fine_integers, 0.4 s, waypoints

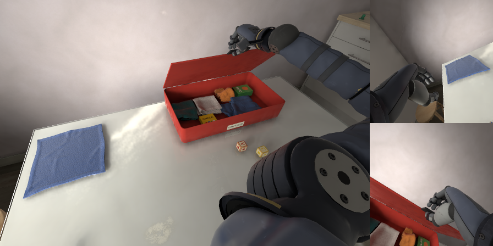R 447 -656 359, 50 -25 -83, 75 -37 56, 13, tips 15 33 124, 21 61 126, 4 61 126, -13 61 121, -28 63 109. L 471 252 224, 41 -26 -87, -87 18 -46, 30, tips 15 -25 124, 21 -69 125, 4 -70 125, -13 -69 122, -28 -72 109. Base. Head -45 46. Camera 107 -57 645, 49 -49 -72, -71 -71 0
44694,-65623,35929,22135,13778,4163,1314,1539,3256,12427,2116,6062,12574,376,6079,12558,-1279,6118,12119,-2778,6295,10936,47149,25172,22423,-17731,22746,-7035,2985,1483,-2455,12436,2099,-6915,12544,396,-6967,12504,-1291,-6945,12176,-2757,-7182,10940,0,0,0,-7840,8028

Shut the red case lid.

42067,-64356,33222,22075,13715,4293,1139,1568,3371,12390,2113,6055,12574,378,6071,12560,-1281,6110,12121,-2780,6289,10938,47156,25168,22422,-17731,22745,-7037,3014,1495,-2431,12439,2099,-6905,12538,399,-6973,12501,-1288,-6951,12173,-2729,-7205,10935,0,0,-1,-7834,8028
